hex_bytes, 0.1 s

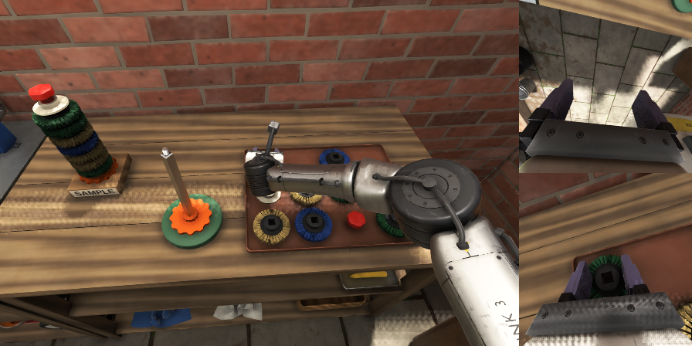R 18 535 516, 7 50 86, 100 0 -8, 49. L -410 234 67, 0 100 0, 100 0 6, 94. Camera 580, 0 77 64, 100 0 0

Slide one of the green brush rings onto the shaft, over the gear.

801807804800800800E8B800800800800800800000
